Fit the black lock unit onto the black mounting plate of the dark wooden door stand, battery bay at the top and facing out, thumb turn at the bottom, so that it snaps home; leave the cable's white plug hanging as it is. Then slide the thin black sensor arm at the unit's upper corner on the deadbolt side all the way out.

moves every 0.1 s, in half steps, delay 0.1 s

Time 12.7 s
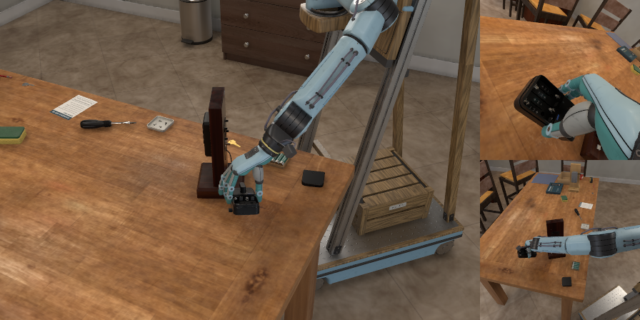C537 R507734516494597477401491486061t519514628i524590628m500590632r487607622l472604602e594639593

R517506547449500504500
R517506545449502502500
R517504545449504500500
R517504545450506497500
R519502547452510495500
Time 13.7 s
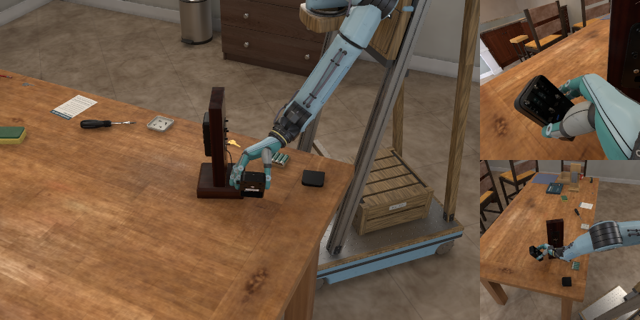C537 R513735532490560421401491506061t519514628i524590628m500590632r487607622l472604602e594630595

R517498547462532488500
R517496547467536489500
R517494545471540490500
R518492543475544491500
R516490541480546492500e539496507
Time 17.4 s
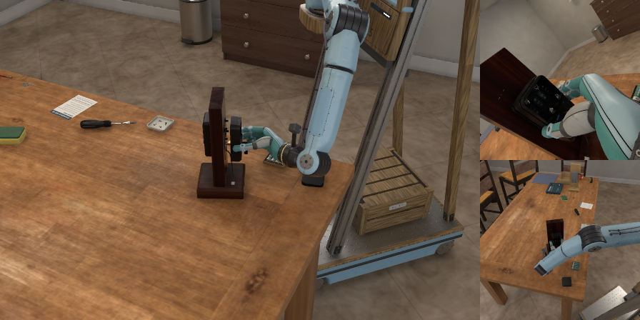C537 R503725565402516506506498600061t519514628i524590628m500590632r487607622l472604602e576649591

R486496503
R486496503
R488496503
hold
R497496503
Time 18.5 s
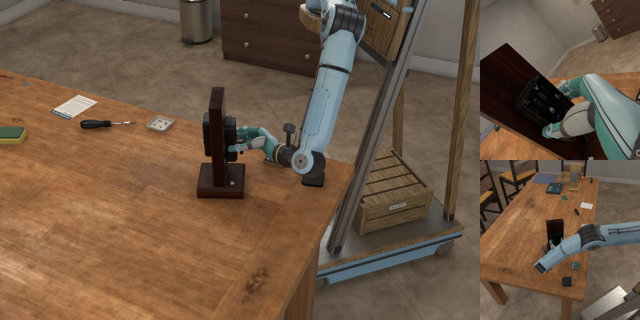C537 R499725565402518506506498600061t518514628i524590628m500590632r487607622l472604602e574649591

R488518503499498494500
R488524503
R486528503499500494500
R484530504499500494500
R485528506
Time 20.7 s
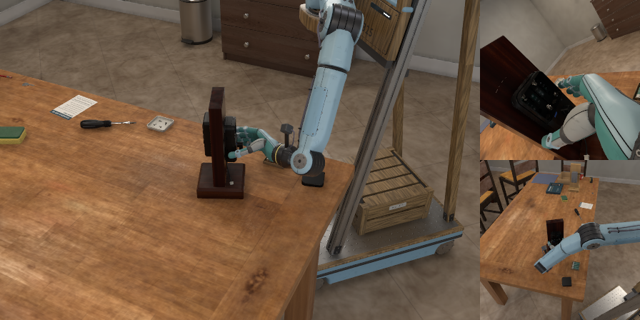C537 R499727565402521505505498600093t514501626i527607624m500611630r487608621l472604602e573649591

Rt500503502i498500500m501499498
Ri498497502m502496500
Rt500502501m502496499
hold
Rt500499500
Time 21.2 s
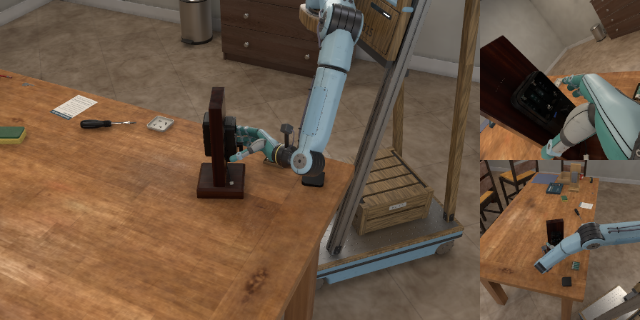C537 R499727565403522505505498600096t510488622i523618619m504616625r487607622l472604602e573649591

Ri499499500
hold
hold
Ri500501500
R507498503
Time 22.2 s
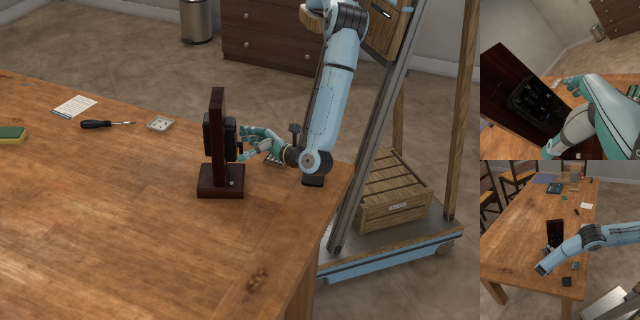C537 R506727564403522505505498600096t510487622i522617619m504615624r487607622l472604602e576648591

R549492499
hold
hold
hold
R502498501
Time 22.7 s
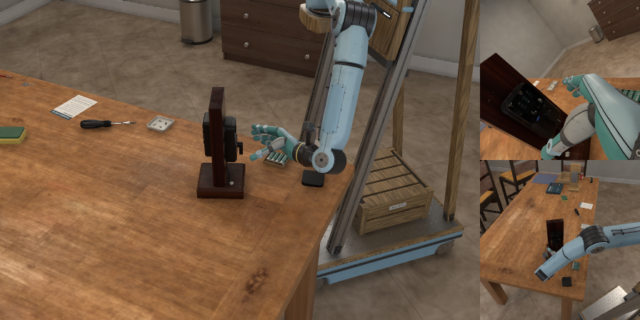C537 R513726564403522505505498600096t510487622i522617619m504615624r487607622l472604602e581646591

hold
hold
hold
hold
R500500502
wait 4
Ri499498501m500493501r500498500
Rt502500500i497494502m500464498r500480501l501492504
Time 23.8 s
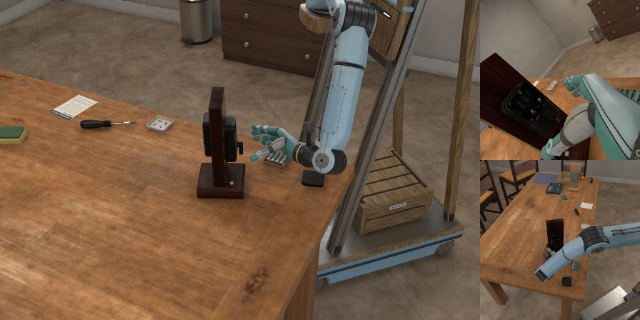C537 R513726564403522506505498600096t510487622i522617619m504614624r487607622l472604602e581646591

Rt503500501i494491504m501440478r501449487l503463506
Rt504500500i494491503m502444457r502438457l507439486
Rm501468456r502459448l506448460
Rr502486463l504475456
Rt501500500r501499487l501496474
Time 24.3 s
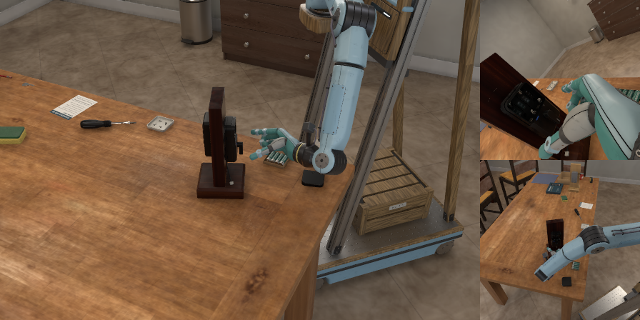C537 R513726564403522506505498600073t514487623i516604624m506546585r489541583l478543589e581646591

Rm500499496
Rt500504501i499500500r500501496l500500495
R504496507497500497500t500511502i500497501
R510496516492500492500t500513501i500493500
R513496522483498481500t500512500i500491500
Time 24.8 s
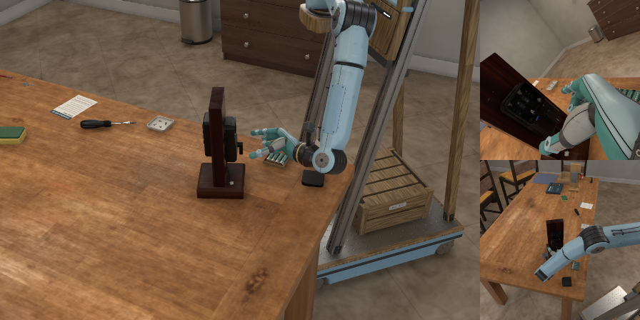C537 R513726564403522505505499600062t515495624i515599626m506543574r490541566l479539560e581646591

R515496521475498473500t500510495i500491497
R513494520468498468500t500511488i500492492
R513494520466498467500t501511484i500491488e485396524
R511494520464498467500t501508487i501491485
R511496520464498467500t500508493i501491490
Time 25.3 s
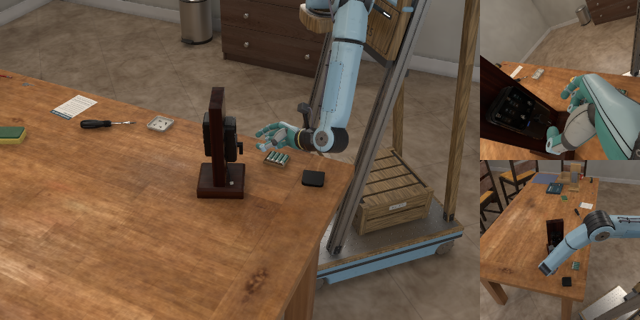C537 R516726568409541498505516599034t516514611i515582615m506543574r490541566l479539560e579630594

R511496520462498468500t501509498i502491495
R509494521462498468500t501511499i501491499
R507494523460500470500t501510500i501490500
R505492523460500470500i501495500
R502492524461500472500i501495500
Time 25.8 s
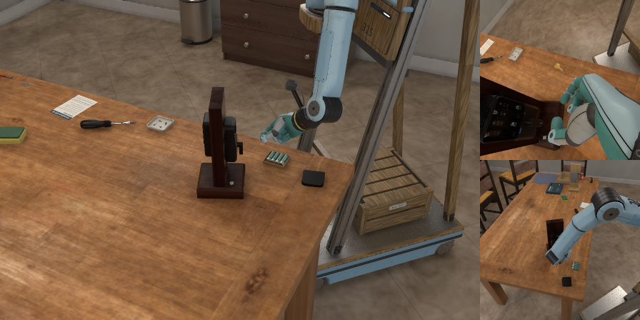C537 R518727571420558483510540591012t517528607i517567608m506543574r490541566l479539560e573610601

R498490525459498473500t500499500i500498499
R493488524457498475500t500504497i501489495m500500498r500500499l500501499
R491488523457498475500t500497500i500498500m501500500r500499500l500501500e473432552
R489486521456500478500t500501500m500500501r500500501
R486486520456500479500t501507497i501495498m500501500r500500499l501500499
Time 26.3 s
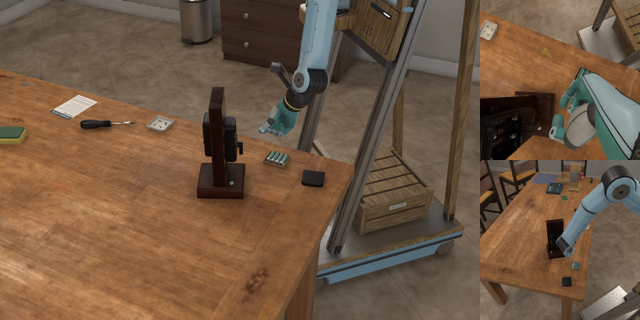C537 R518725575432564465519562576007t517530606i518561607m506543573r490540566l478539559e566594611

R484486518455498482500t500499500i500501500m500501500r499500500l501500500
R483488516455496484500t500499501m500500501r500500501
R481488517454496486500i499504502r500500501
R481488517454496488500
R481488517453494491500
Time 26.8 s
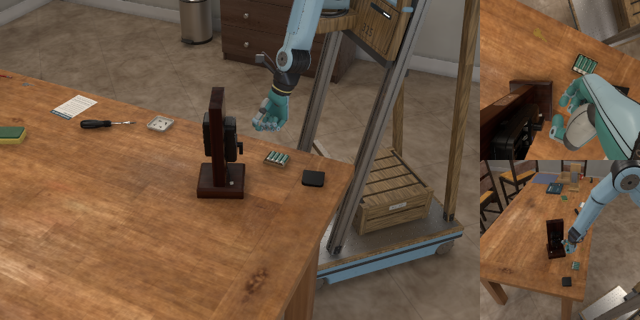C537 R514723577440557444527580554007t517531606i518562607m506543574r490540566l479539559e566585618

R481488515452492495500
R478484511451488499500
R473482508452486505500
R469482507453482511500
R469484507457480516500
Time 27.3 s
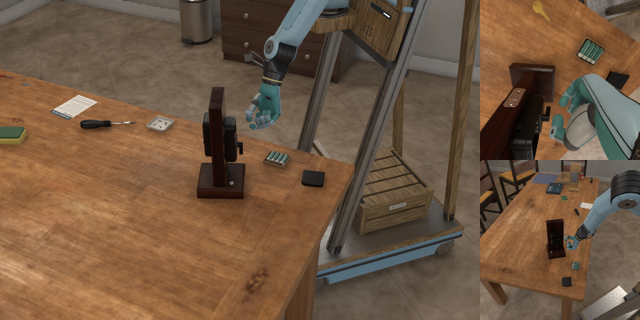C537 R509720579446538424527592527007t517531607i518562608m506543575r490540566l479539559e582592611

R467484508461476519500
R465484508464474523500
R459482508471472523500
R451480501476472522500
R452482495484478518500
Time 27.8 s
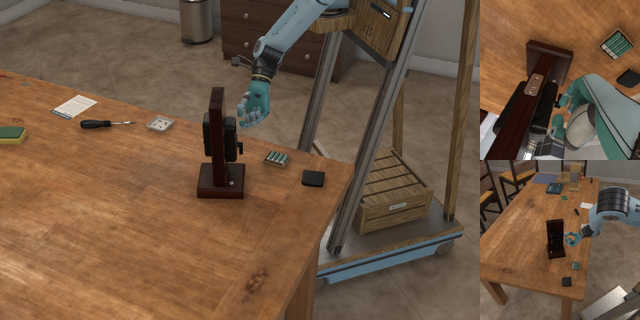C537 R502716579458510410512599505007t517531607i518562608m506543575r490540566l479539559e579606603

R462488488
R476494485
R484496483
hold
R495500495
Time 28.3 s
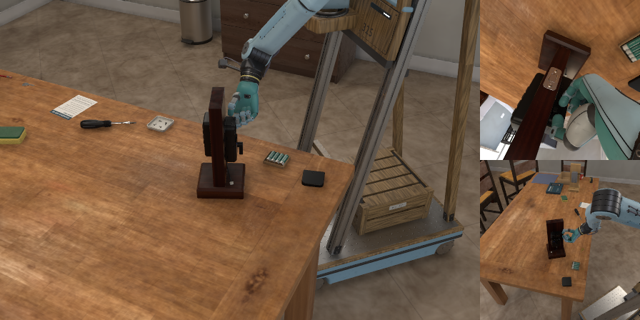C537 R496714577465502407505600501007t517531607i518562608m506543575r490540566l479539559e572611601

hold
R500498500
hold
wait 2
R500500498e503508497
R497502495
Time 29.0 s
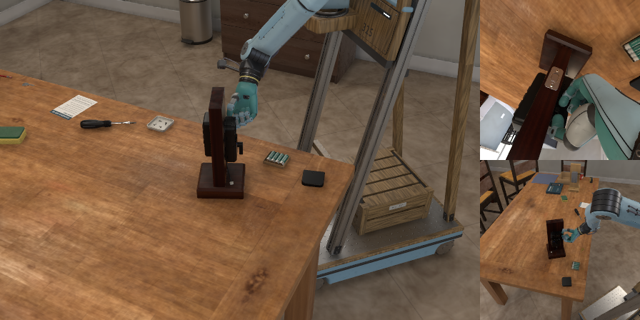C537 R495714576464503407505600501007t517531607i518562608m506543575r490540566l479539559e571611601

R494502493
R495500495
hold
hold
hold
Rt500502500i500499500
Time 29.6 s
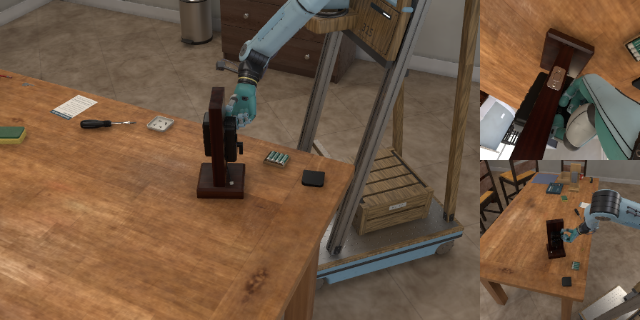C537 R494715574464503407505600501007t517531607i518562608m506543575r490540566l479539559e571612600

Rt500505500i500495500
hold
Ri500495500
Rt500499500i500499500
Rt501506495i502492495m500500499r500500499l500500499
Rt503519487i504482487m500500497r500500497l500500497
Rt504526480i506476480
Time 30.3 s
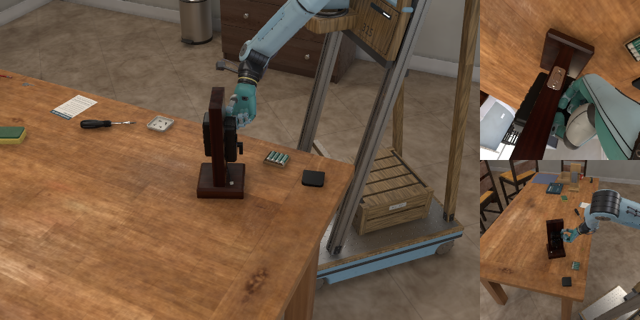C537 R494715574464503407505600501000t517535606i519557607m506543574r490540566l479540559e571612600

Rt504524483i505478482m500500497r500500497
Rt503523484i505477483m500500497r500500497l501501498
Rt503521486i504479485m500500497l501501498
Rt503518489i504482488m500500497r500500497l500501498
Rt502514491i503485490m500500497l500500498
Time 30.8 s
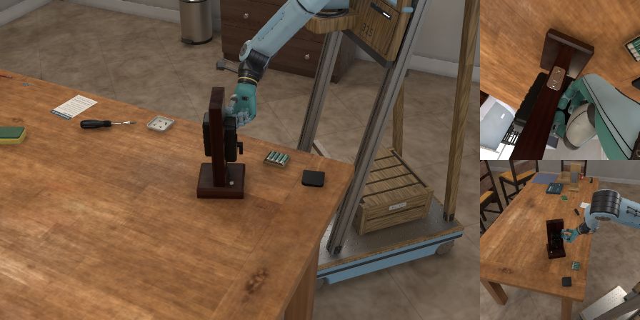C537 R495715575464503407505600501000t518537606i519557608m506543569r490540561l479540555e571612600

Rt501510494i502489493m500500497r500501497l500500498
Rt501507496i502491495m500500497l500501498
Rt501505497i501493496m500500497r500501498l500501498
Rm500501498r500501498
R500498502
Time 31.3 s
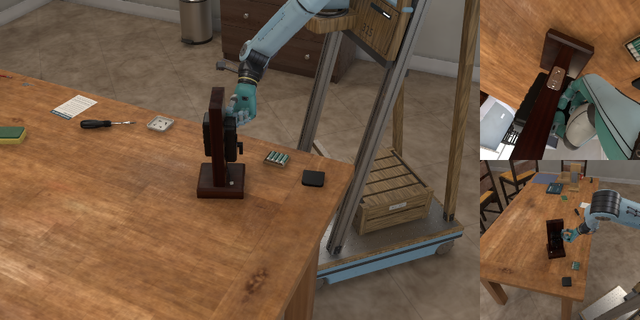C537 R494715575464503407505600501000t518536606i519556608m506543564r490541557l478541552e571612600

R501498506t501507496i502492495m500501499r499501499
R503498512t501508496i502491495m500501499r499502499l500500499
R503498520
R502498526t501509495i501490494
R503498528t501509496
R502498526
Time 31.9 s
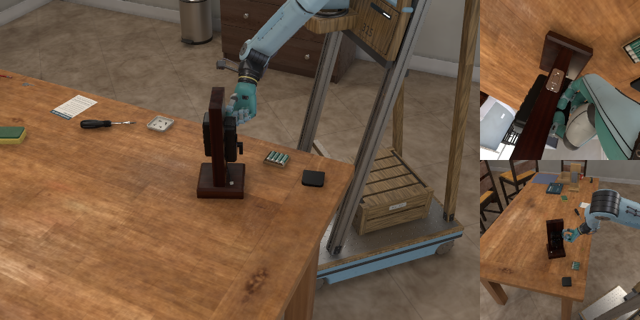C537 R495715577464503407506600501000t518536606i518556608m506545563r490543556l478542551e571612601

R504498524
R503498520t501508497i502491495
R501498514t501507497i502492495
Rt501506497
Ri501493496
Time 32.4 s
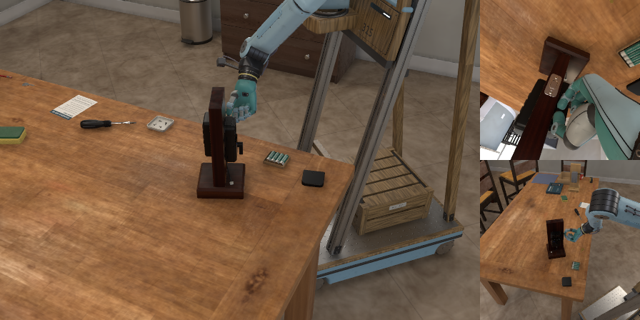C537 R495715581464502407505600501000t518536606i519556608m506545563r490543556l478542551e569612601

Rt501505498
Ri501494496
Rt501505498
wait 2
Rt501504498i501495497
Rt500501499i500498499
Rt500499500i500501500
R502496500
Rt500499500i500501500
R505498503t500499500i500501500e505504497
R510498506t500497500i500503500e506504499
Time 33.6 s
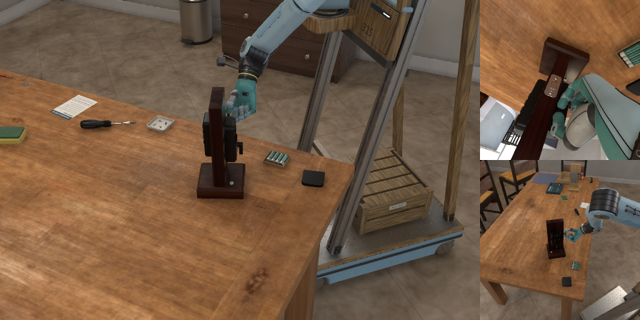C537 R495715581464503407505600501002t518535606i519557608m506545563r490543556l478542551e569612601

R517498512t500493500i499509499m500499503r500498502l500499502e512502497
R533490517t499490501i498511499m500498507r500499504l500499503e523490501
R551478523t499491501i498509500m500498507r500498507l501498506e533478509
R565464522t499496500m500500507l501500504e549458515
R572454520m500500505r500500504l500500502e555446526
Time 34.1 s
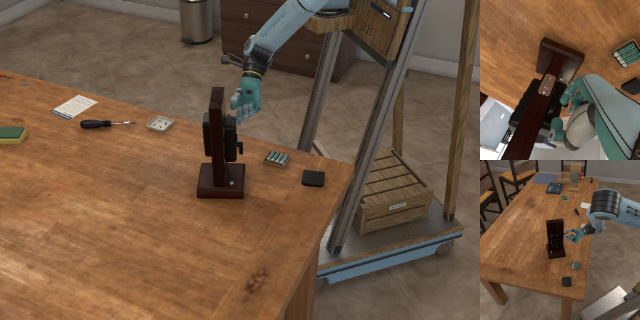C537 R499714583464503407505600501016t517525607i517569607m506543569r490542560l478540554e572611601

R563454514r500500502l500500502e553448526
R545464510m500500502r500500502
R524478507
Rr500500502l501500501
Rr500499501l501500501
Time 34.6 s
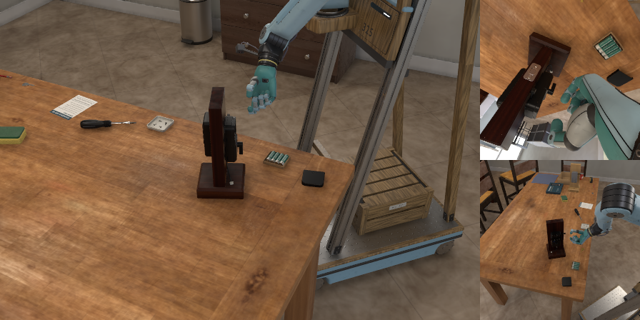C537 R510706586464503407506600501018t517524606i517570608m506543574r490541565l478540558e581601605

Rr500499501
Rl500499501
hold
hold
hold
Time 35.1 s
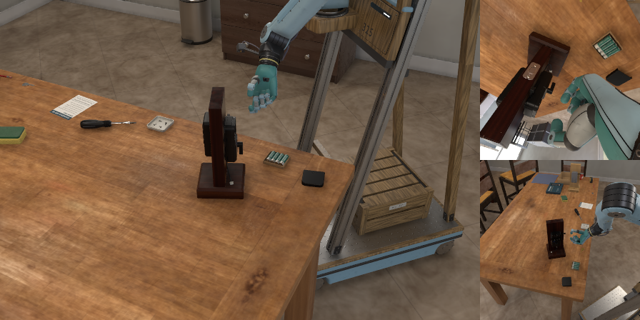C537 R511706587464503407505600501018t517524606i517570608m506543574r490540566l478539559e582601606

hold
hold
hold
hold
hold
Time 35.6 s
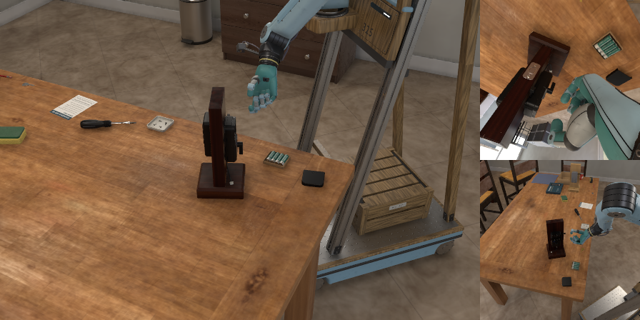C537 R511706587464503407505600501018t517524606i517570608m506543574r490540566l478539559e582601606

done
